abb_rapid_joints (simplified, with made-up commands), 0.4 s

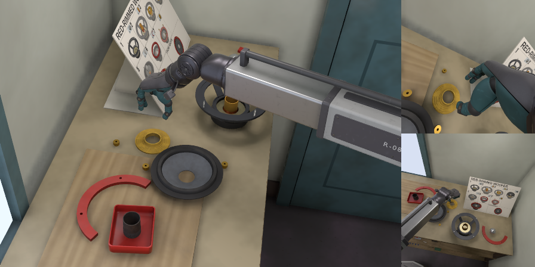R joints 11 85 212 0 -48 -1, 837 -135 119, -1 -1 -100, 99 -17 -1, 58, tips 15 11 122, 24 84 123, 6 84 123, -9 31 78, -19 32 71. Torso joints 703. Base. Camera 383 819 1059, 23 -68 -70, -92 -37 7
MoveAbsJ [10.8,84.8,212.3,0.2,-48.2,-1.2], v10, fine, tool0;
g_MoveTo 57.8;
Set_thumb [14.5,11.2,122.2];
Set_index [24.1,83.9,123.2];
Set_middle [6.3,84.1,123.3];
Set_ring [-8.8,31.5,78.5];
Set_little [-18.6,32.4,70.7];
Set_torso [703.4];
Set_base [0.0,0.0,0.0];

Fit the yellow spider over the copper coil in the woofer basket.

MoveAbsJ [10.6,79.3,222.0,0.8,-42.6,-1.5], v200, fine, tool0;
g_MoveTo 58.1;
Set_thumb [14.6,11.0,122.1];
Set_index [24.1,84.1,123.2];
Set_middle [6.3,84.3,123.3];
Set_ring [-8.8,31.6,77.7];
Set_little [-17.5,32.9,70.5];
Set_base [0.1,0.0,0.0];
